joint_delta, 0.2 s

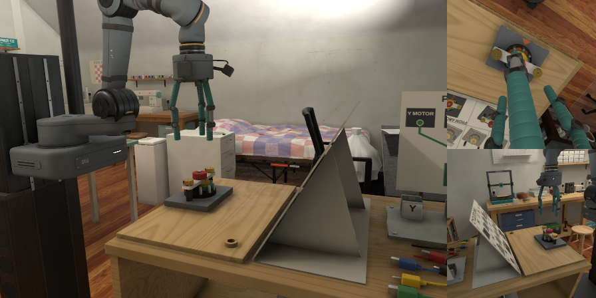R joints -28 33 2 111 -22 79 83, 474 52 190, 1 0 -100, -94 35 -1, 83. Torso joints 728. Base. Camera 891 -716 330, -40 90 -20, 92 40 -2

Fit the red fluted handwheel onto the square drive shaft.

R511487469464466593466528 B500500500
